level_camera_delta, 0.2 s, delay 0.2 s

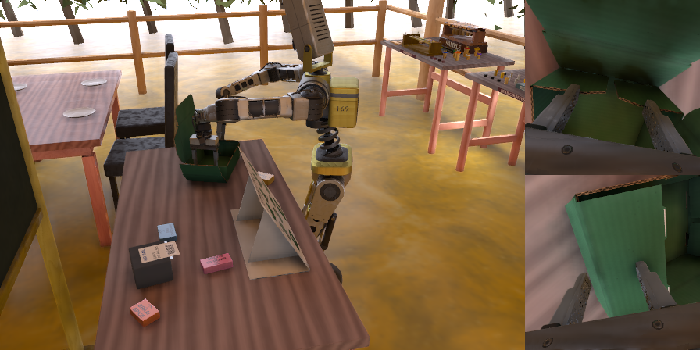R -212 802 2000, -9 90 -42, -14 -43 -89, 56. L -255 817 1748, -1 100 1, -98 -2 17, 78. Base. Camera 906, -1 45 89, 100 2 0

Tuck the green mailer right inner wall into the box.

R501547490523502516490 L500507499499500499501 B500500500
